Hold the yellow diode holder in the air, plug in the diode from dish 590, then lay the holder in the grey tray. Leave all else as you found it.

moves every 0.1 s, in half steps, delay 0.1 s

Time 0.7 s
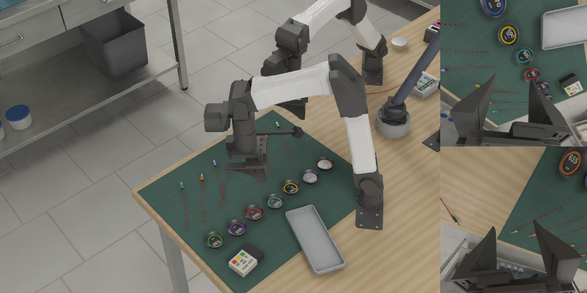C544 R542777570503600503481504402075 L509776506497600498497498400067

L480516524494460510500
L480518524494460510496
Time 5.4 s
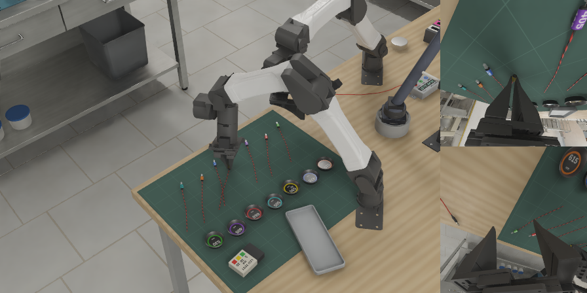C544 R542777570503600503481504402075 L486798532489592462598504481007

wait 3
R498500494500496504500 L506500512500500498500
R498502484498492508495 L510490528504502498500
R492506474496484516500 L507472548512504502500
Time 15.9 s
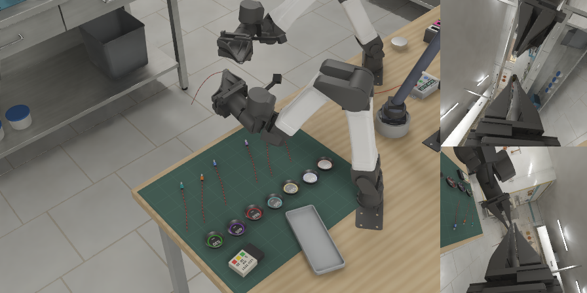C544 R494736573465491407498401510004 L490734568443477579492597523007

R476516484494498494500
R478514484494498494500
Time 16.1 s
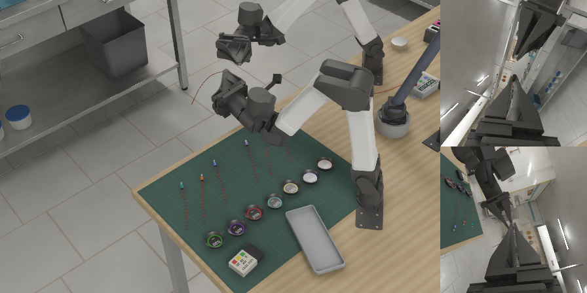C544 R492737572465491407496401511004 L490734568443477579492597523007

R482508488
R490502494
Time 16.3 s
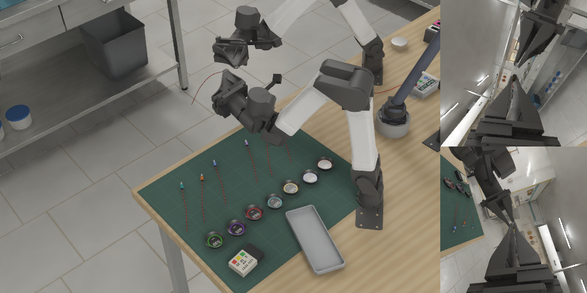C544 R490739570465490407494401513004 L490734568443477579492597523007

hold
hold
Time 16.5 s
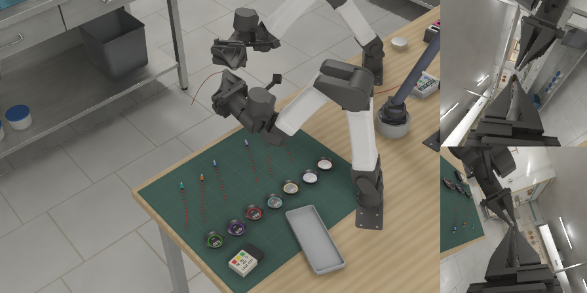C544 R489739570466490407494401513004 L489734568443477579492597523007

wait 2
R496504496
hold
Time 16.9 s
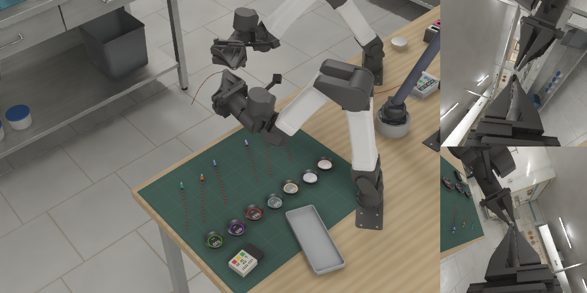C544 R489739570466490407494401513004 L490734568443477579492597523007

R494504496
R494502496
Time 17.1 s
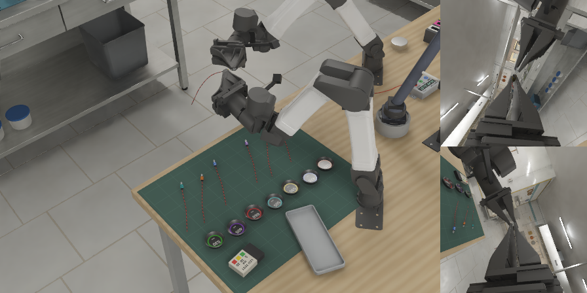C544 R489739570466490407494401513004 L490734568443477579492597523007

R492502496498502500500
R492502496
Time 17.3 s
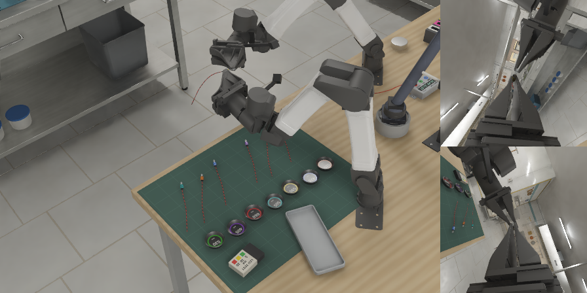C544 R488739570465489407494401514004 L489734568443477579492597523007

hold
hold
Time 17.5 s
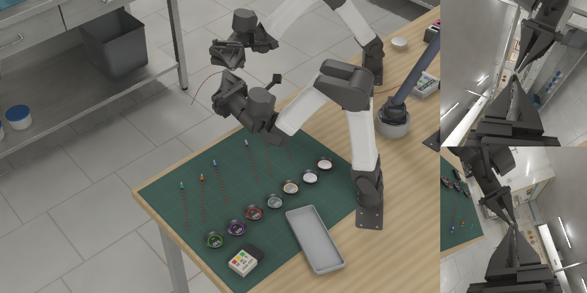C544 R488739570464489407494401514004 L490734568444476579492597523007

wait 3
R488502502500506498500 L512498506500506502500
R480502510498510498500 L524500512498510502500
R474504508498512496500 L532500514498514502500
R466506510498516494500 L540498519498518504500
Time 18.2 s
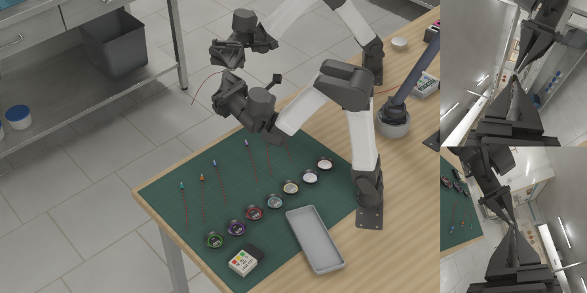C544 R487739570464489407494401514004 L490734568444477580492597523007

R458508513498518494500 L548496521498522506500
R450512517498522492500 L558494525498526508500
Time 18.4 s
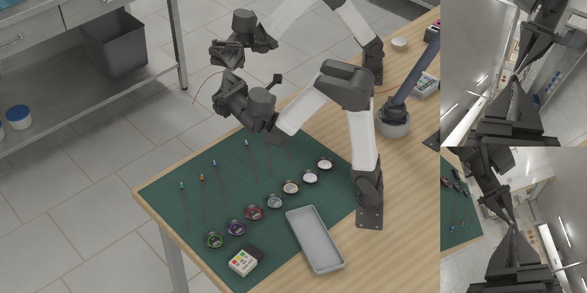C544 R487739570464489407494401514004 L490734568444477580492597523007

R444514521498528490500 L568494529498530508500
R434516527498532488500 L580492533496536510500
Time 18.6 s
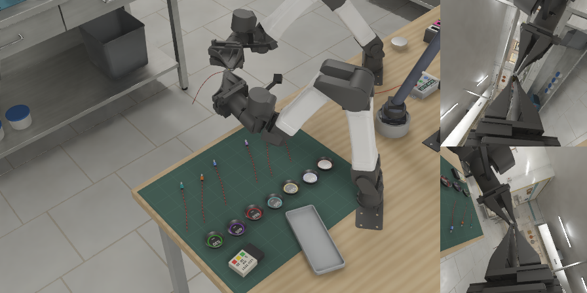C544 R487739570463489408494401514004 L491734568445477580493597523007

R422522533496540486500 L596492539496544514500
R409524539496546484500 L609490543496552516500
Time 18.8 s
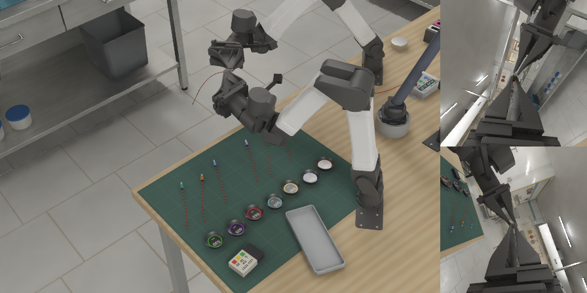C544 R486739570463489408493401514004 L491734569445477580494597523007

R407526541496548484500 L613490543496552518500
R414524537496544484500 L607490541494550518500
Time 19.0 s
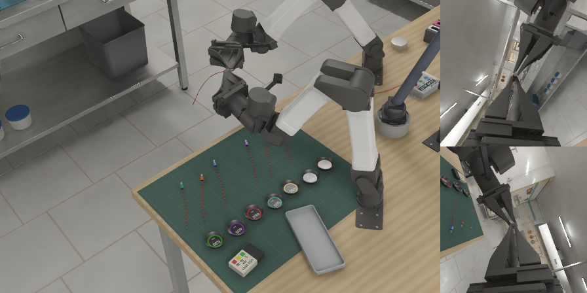C544 R486739570463489408493401514004 L491734569445477580494597524007

R436516525496534488500 L582494533496538514500
R458508511498522494500 L554496523496524510500
R474504504498514496500 L534496514496514508500
R488500498500506500500 L516498506498506506500
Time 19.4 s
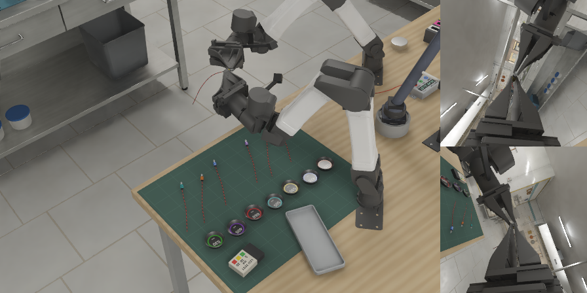C544 R487739570464489407494401514004 L491734568444477580494597524007

R498498496500502500500 L504502502500502502500
R504498496500498500500 L496502498500496500500
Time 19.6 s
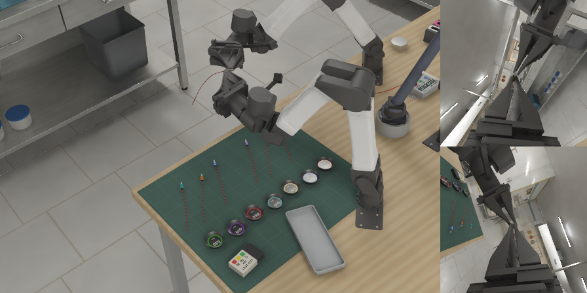C544 R488739569465489407495401514004 L490734568443477579493597523007

R506496496500496502500 L492504496500496500500
R506496496 L492504498500496500500
R500500500500498500500 L502504502500500500500
R492504506500502498500 L508502506500502500500
R494504502 L506502504
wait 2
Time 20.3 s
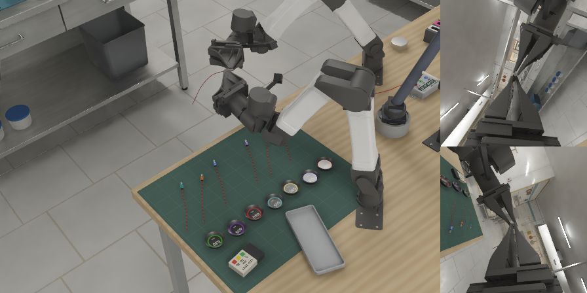C544 R487739570465489407495401514004 L490734568443476579492597523007

hold
hold
R496504502500500498514
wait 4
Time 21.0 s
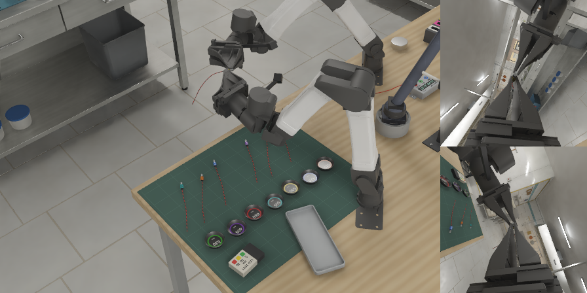C544 R487739570465489407495401514004 L490734568443476579492597523007

hold
R498502504 L506504500498500498500
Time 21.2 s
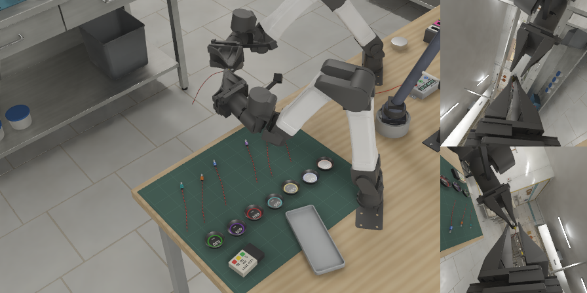C544 R487739570465489407495401514018 L490734568443476579492597523007

R502498506500500500500 L502506494496496496500
R506498510 L504508488494492490500
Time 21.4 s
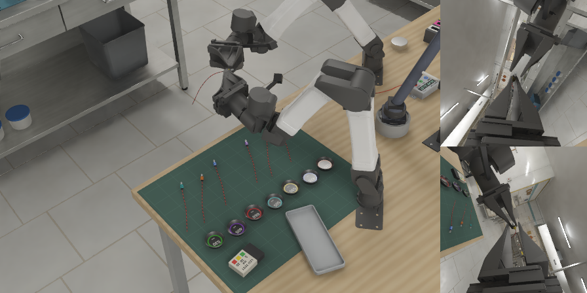C544 R487739570465489407495401514018 L490734567442478579493597523007

R510498512 L510508488490488482500
R512496514 L514510482486484476500
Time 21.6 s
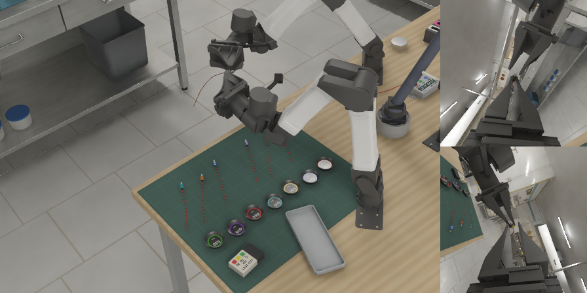C544 R487739571465489407495401514018 L490735567440480578495598521007

R510494514 L512514472482480472500
R510492514 L512520464482478470500
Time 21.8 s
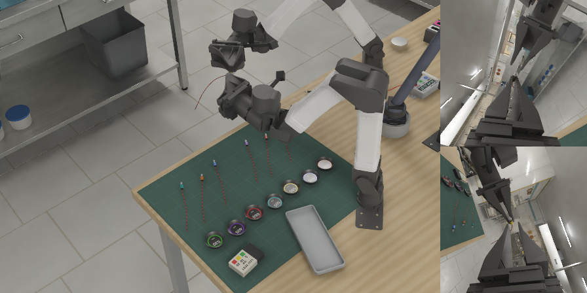C544 R488740572464489407494401514018 L492736565434490574503599516007

R510494514 L513524454482476470500
R510494512500498502500 L517524450482478470500
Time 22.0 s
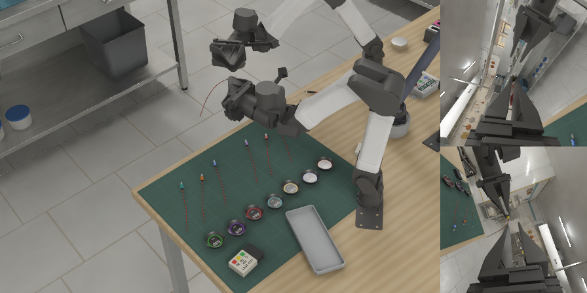C544 R489739573464489407494401514018 L492737562429499571510599512007

R510496510 L519522446482478472500
R508496508 L523524444482478472500
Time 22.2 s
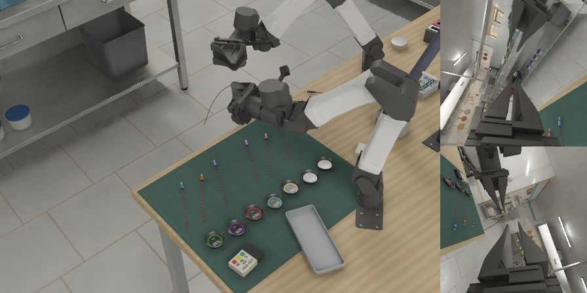C544 R489739574465489407494401514018 L494739556424513564522597506007

R508496508 L527524440482478472500
R506496510 L527524438482478470500
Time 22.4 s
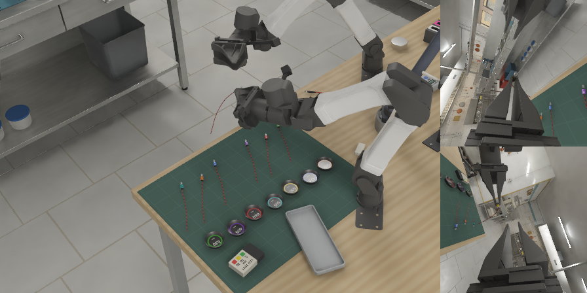C544 R490740575465489407494401514018 L496741552422521559528596504007

R508496512 L527520434482478472500
R508494510 L529516430482478472500
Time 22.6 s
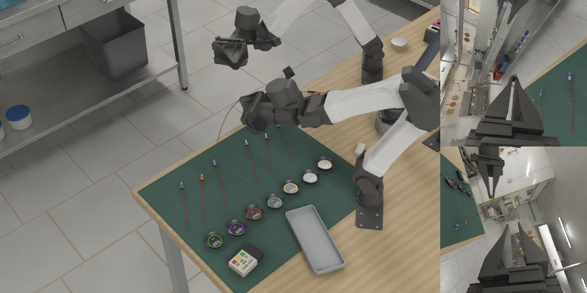C544 R490740576465489407494401514018 L499745545421535550541591500007

R508494508 L531516426482478472500
R508494508 L533516424482478472500
